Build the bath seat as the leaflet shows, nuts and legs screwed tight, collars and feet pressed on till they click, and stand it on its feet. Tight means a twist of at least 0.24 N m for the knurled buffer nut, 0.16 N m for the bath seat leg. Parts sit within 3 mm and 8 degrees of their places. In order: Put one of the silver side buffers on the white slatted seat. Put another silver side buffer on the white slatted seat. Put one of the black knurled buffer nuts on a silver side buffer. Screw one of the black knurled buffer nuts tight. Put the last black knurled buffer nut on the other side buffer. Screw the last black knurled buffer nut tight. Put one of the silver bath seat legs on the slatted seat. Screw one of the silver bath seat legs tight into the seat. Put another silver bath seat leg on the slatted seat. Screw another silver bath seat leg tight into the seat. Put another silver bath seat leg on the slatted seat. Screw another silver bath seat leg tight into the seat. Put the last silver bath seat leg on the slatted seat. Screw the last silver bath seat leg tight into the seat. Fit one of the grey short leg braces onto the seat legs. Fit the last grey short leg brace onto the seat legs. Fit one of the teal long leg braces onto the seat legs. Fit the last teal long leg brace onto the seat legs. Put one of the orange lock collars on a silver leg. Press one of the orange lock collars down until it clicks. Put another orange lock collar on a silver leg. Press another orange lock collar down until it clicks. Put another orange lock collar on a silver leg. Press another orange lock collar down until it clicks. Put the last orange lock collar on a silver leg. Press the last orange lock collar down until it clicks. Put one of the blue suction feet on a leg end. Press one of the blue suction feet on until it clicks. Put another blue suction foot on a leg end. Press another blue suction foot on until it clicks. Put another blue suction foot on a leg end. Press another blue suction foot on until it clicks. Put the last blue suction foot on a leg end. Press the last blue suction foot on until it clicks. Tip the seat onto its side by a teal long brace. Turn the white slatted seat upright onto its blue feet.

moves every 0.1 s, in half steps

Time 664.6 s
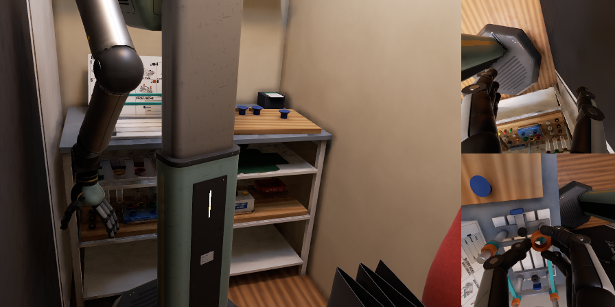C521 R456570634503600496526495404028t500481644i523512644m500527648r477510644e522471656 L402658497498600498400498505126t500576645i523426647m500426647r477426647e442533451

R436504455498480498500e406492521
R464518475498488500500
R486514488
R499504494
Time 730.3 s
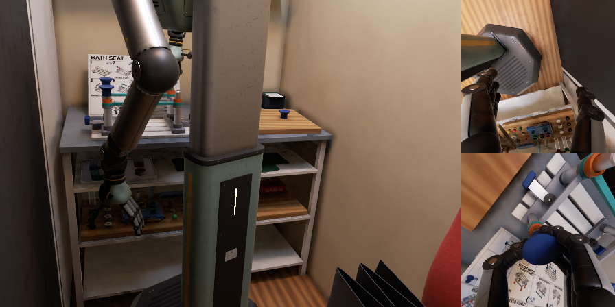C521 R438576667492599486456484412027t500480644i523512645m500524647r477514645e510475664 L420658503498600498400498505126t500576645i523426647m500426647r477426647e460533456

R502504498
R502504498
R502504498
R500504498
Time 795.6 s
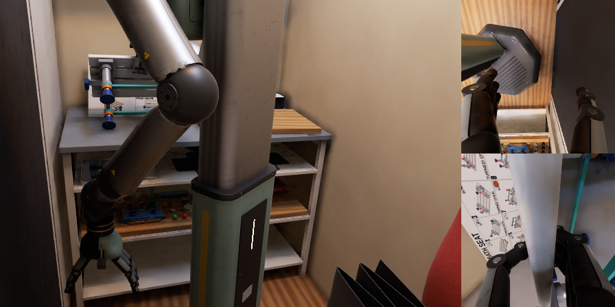C521 R405563660468583546525554420010t500486644i523513647m500514647r477514647e482546574 L431658437499600498403498477126t500576645i523426647m500426647r477426647e483534403

R497478517524498509500e554502520
R498482510524500509500e560498523
R500484502526500508500e571496526
R506490487526500508500e578492522
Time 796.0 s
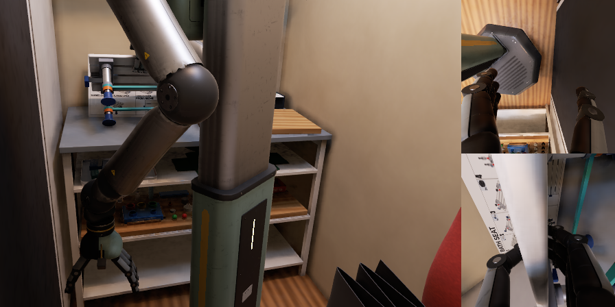C521 R404562663464571560522569431010t500486644i523513647m500514647r477514647e496545579 L431658437499600498403498477126t500576645i523426647m500426647r477426647e483534403

R510494474526500508500e585486523
R515498455526500508500
R521502438523500507500
R521510428521500507500e575458541
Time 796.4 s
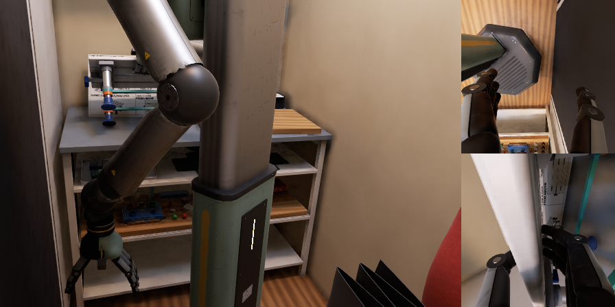C521 R407562653460557571517581444010t500485644i523512647m500513646r477513646e514540585 L431658436499600498403498477126t500576645i523426647m500426647r477426647e483534403

R521520426521500507500e551458543
R521528428521500505500e522468535
R520532430521500503500t500525487i500484493m500487494e496490515
R518538434521500503500e484516488
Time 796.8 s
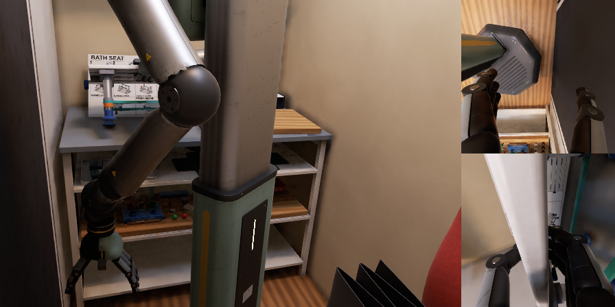C521 R412565637456543579512590458010t500484644i523511646m500512646r477512646e521534592 L432658436499600498403498477126t500576645i523426647m500426647r477426647e483534403

R517542437521500503500
R516542445521502503500
R512542460517502503500t500526487i500485494
R506536475512500502500e497532454
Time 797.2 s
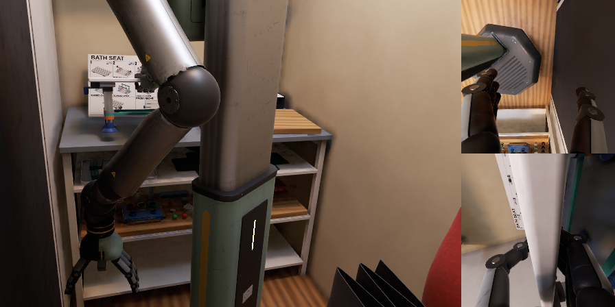C521 R416571625455528585507596472010t500485644i523512646m500512646r477513646e518540585 L432658436499600498403498477126t500576645i523426647m500426647r477426647e483534403

R503534483510500500500e499528456
R502532488508502501500e498522462
R501532492508502501500e496520464
R498526498506500499500e498514474
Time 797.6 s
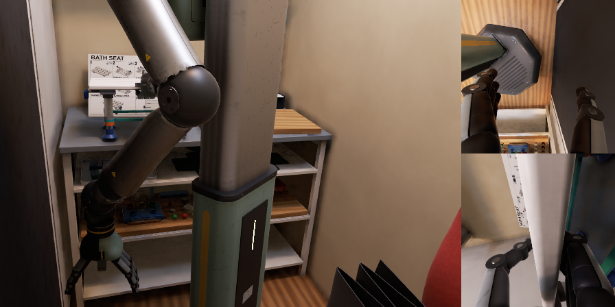C521 R418574619454520587505598481010t500485643i523512647m500513646r477513646e519546576 L432658436499600498403498477126t500576645i523426647m500426647r477426647e483534403

R495520507
hold
hold
R499502504500500500500
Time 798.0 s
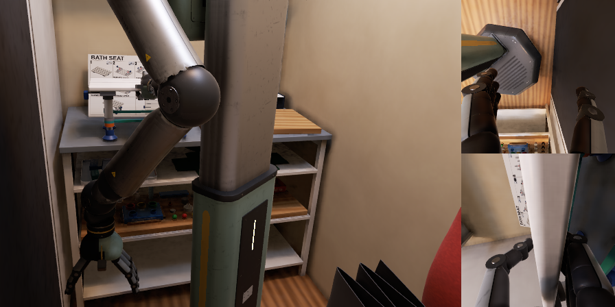C521 R418575619454519587505598482010t500486643i523512647m500513646r477513646e519546574 L432658436499600498403498477126t500576645i523426647m500426647r477426647e483534403

hold
R495500509
hold
hold
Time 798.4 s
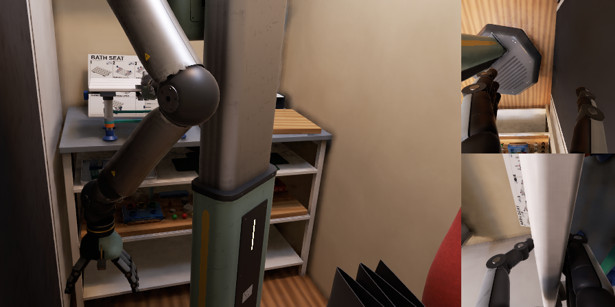C521 R418575619454518587505598482010t500486643i523513647m500514646r477514647e520547574 L431658436499600498403498477126t500576645i523426647m500426647r477426647e483534403

hold
R500498500500500500500
hold
Rt500522488i500482492m500483493r500483493
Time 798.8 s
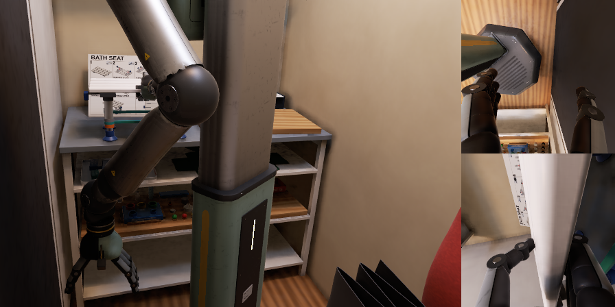C521 R419575618454518587505598482010t500487643i523514647m500515647r477515647e520547573 L431658436499600498403498477126t500576645i523426647m500426647r477426647e483534403

hold
hold
R502496498
hold
hold
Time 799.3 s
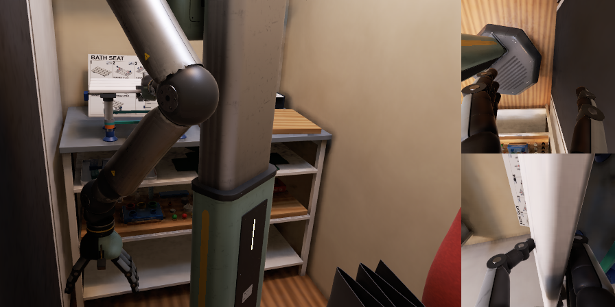C521 R419575618454519587505598482010t500487643i523514647m500515647r477515647e520547573 L431658436499600498403498477126t500576645i523426647m500426647r477426647e483534403

hold
R498498502t500517492i500484494m500486495r500485494
R496502511498500498500t500507497i500494498m500494498r500494498
R491510522t500499500i500501500m500501500r500501500e496502501
R491512522498502498500e495502497
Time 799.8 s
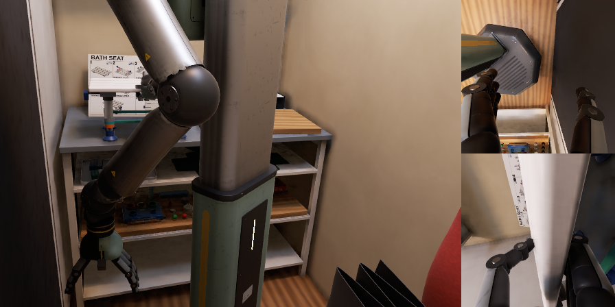C521 R418575619454519587505598481011t500485643i523514647m500514647r477515647e520547573 L432658436499600498403498477126t500576645i523426647m500426647r477426647e483534403

R495514517i500502500m500502500r500502500e496502499
Rt500500499i500501500m500501500r500501500
Rt500499500i500503500m500503500r500503500
Rt500494501i500509500m500508500r500507500
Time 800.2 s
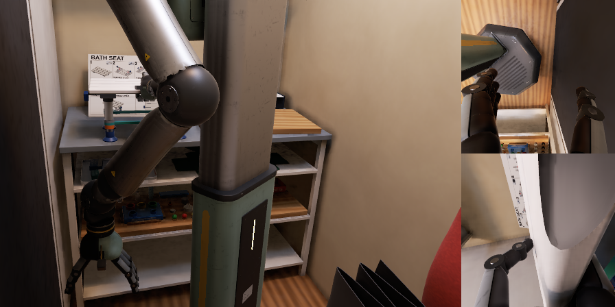C521 R418576621455519587505598481015t500484643i523516647m500517647r477517647e519547573 L431658436499600498403498477126t500576645i523426647m500426647r477426647e483534403

Rt500487502i500514499m500512500r500509500
Rt500481501i500517498m500516499r500511499
Rt500482501i500519498m500518499r500511500
Rt500490500i500516498m500515498
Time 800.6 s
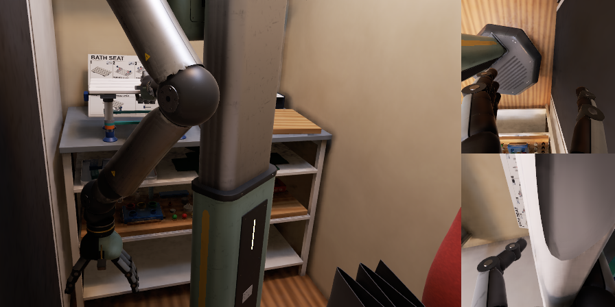C521 R418576621455519587505598481045t500469645i523532646m500532646r477528647e519547573 L431658436499600498403498477126t500576645i523426647m500426647r477426647e483534403

Rm500506500r500505500
Rt500500501m500498500
Rt500501500i500501500m500494501
Ri500498501
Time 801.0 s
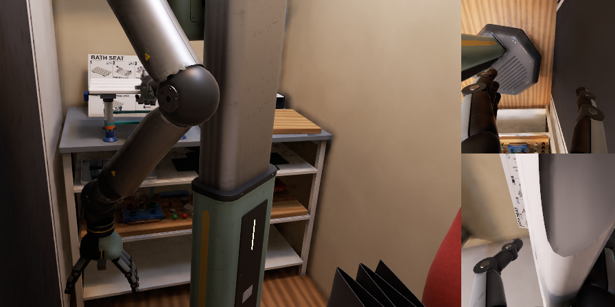C521 R418576621455520587505598481054t500465645i523542645m500536646r477533647e519547573 L431658436499600498403498477126t500576645i523426647m500426647r477426647e483534403

R498502502i500496501
Ri500495501
Ri500495501
Ri500495501
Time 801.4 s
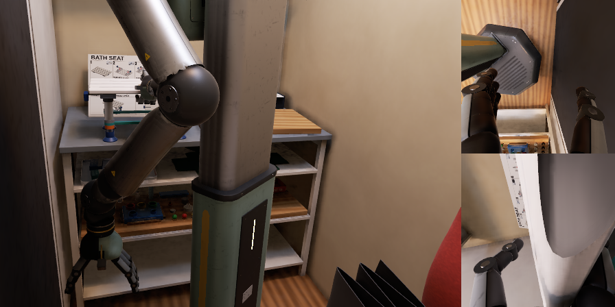C521 R418576621455520587505598481050t500466645i523537646m500533646r477533647e519547573 L431658436499600498403498477126t500576645i523426647m500426647r477426647e483534403

Ri500496501e507502491
Ri500496501
Re506504487
Ri500498500e508506485
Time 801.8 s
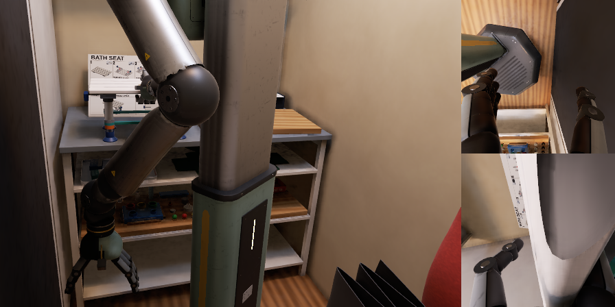C521 R418576621455519587505598481050t500466645i523533647m500533646r477533647e520548570 L431658436499600498403498477126t500576645i523426647m500426647r477426647e483534403

hold
R498500502e505502493
R500500500
R509500480
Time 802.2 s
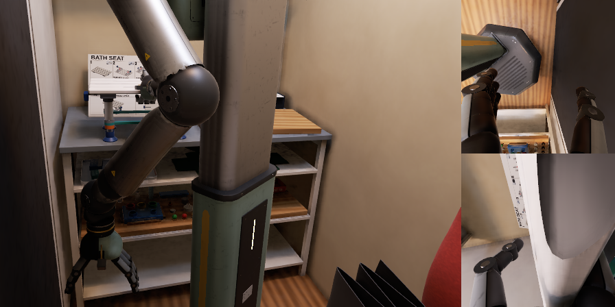C521 R418576621455519587505598481050t500466645i523532647m500533646r477533647e521549568 L431658436499600498403498477126t500576645i523426647m500426647r477426647e483534403

R520500458i500501500e524510462
R530500435e536514432
R538498419e543514410
R541498415e545508408
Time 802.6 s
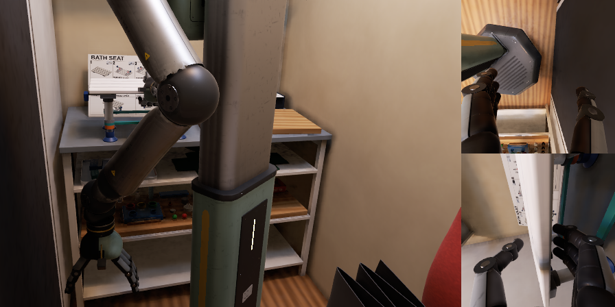C521 R424576609455520587506598480050t500466645i523532647m500533647r477533647e527551555 L431658436499600498403498477126t500576645i523426647m500426647r477426647e483534403

R542504417500500500500e537500440
R543520414e534496444
R543534414e538494415
R541542413500500500500e538488393
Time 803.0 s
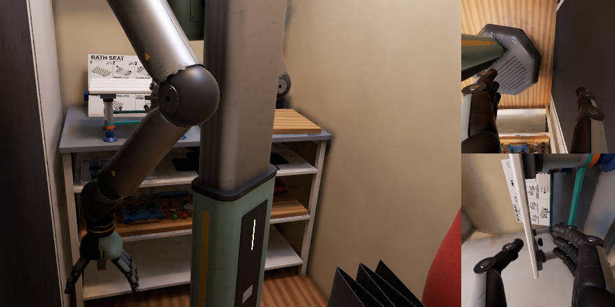C521 R434580590455521587506598480050t500466645i523532647m500533647r477533647e536551539 L431658436499600498403498477126t500576645i523426647m500426647r477426647e483534403

R541544415e533482396
R534534434e522480422
R523524454e514486449
R510514476
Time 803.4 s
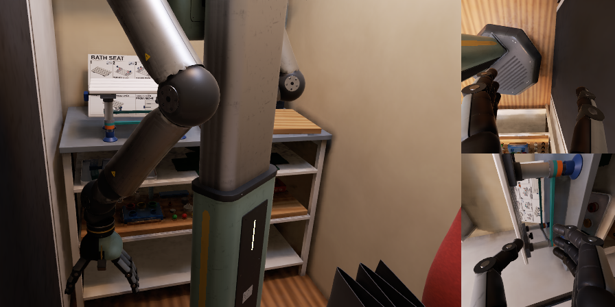C521 R441587575455520587506598480050t500466645i523532647m500533647r477533647e541547521 L431658436499600498403498477126t500576645i523426647m500426647r477426647e483534403

hold
hold
hold
hold
hold
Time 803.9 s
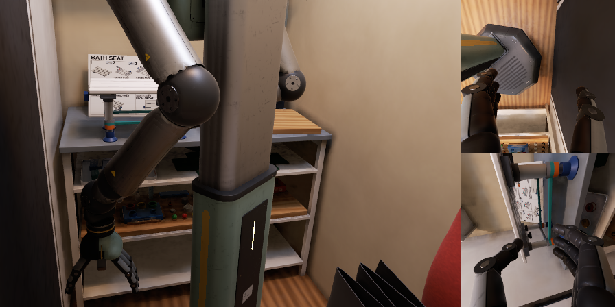C521 R442588574455521587506598480050t500466645i523532647m500533647r477533647e542547520 L431658436499600498403498477126t500576645i523426647m500426647r477426647e483534403

R498500502
hold
R498502502
hold
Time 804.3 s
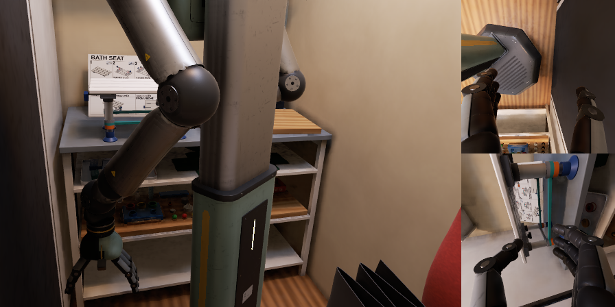C521 R441588575455521587506598480050t500466645i523532647m500533647r477533647e541547521 L431658436499600498403498477126t500576645i523426647m500426647r477426647e483534403

hold
hold
hold
hold
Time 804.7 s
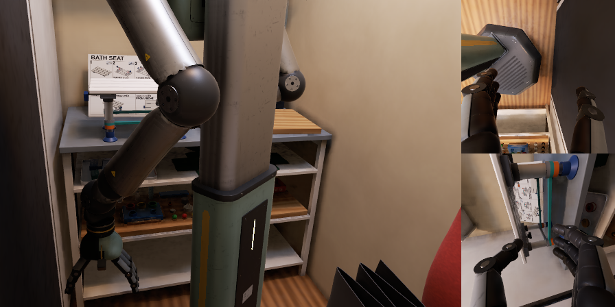C521 R441588575455521587506598480050t500466645i523532647m500533647r477533647e541547521 L431658436499600498403498477126t500576645i523426647m500426647r477426647e483534403

hold
hold
hold
hold
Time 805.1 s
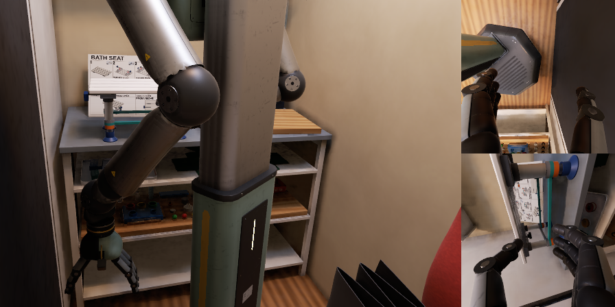C521 R441588575455521587506598480050t500466645i523532647m500533647r477533647e541547521 L431658436499600498403498477126t500576645i523426647m500426647r477426647e483534403

done
